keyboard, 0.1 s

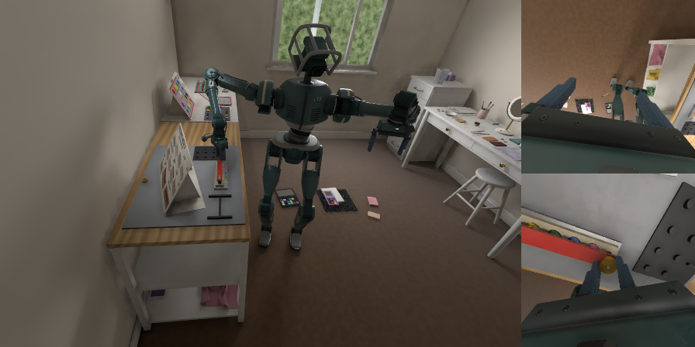R -180 817 1273, 0 100 0, -64 0 77, 28. L 542 506 912, 0 100 0, -99 0 13, 110. Base. Camera 906, 4 59 81, 100 -7 0

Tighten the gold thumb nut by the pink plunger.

R> e7 x28
